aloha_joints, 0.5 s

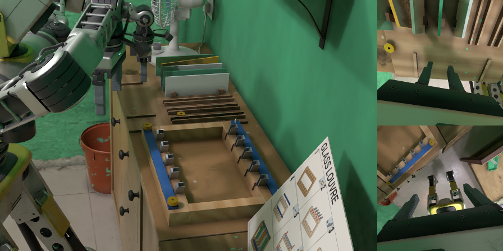R joints 125 21 -83 112 127 -95 94, 278 -24 326, 0 0 -100, 0 -100 0, 110. L joints 77 116 -92 96 -85 75 -4, 197 614 80, 0 -1 -100, 28 -96 1, 36. Torso joints 381. Base. Camera 638 -1161 941, -13 86 -50, 98 18 5
[1.339, 2.019, -1.609, 1.674, -1.488, 1.314, -0.077, 0.33, 2.174, 0.368, -1.453, 1.950, 2.221, -1.652, 1.645, 1.00, 0.381, 0.000, 0.000, 0.000]

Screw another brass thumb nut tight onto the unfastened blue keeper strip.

[1.398, 1.881, -1.725, 1.087, -1.369, 1.315, -0.270, 0.33, 2.172, 0.369, -1.455, 1.955, 2.217, -1.649, 1.646, 1.00, 0.384, 0.000, 0.000, 0.000]
